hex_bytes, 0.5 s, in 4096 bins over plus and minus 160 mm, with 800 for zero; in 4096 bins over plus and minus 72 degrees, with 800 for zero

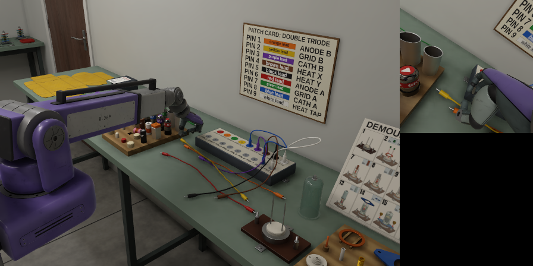R -40 656 1350, -11 99 7, 81 5 58, 7, tips 18 29 104, 18 66 106, 7 36 87, -9 32 78, -18 32 70. Base. Camera 708, 0 43 90, 100 -1 0

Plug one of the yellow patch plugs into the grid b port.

9C47E69307EB809896EC2800800800800800800800800800800800800800800800800800800
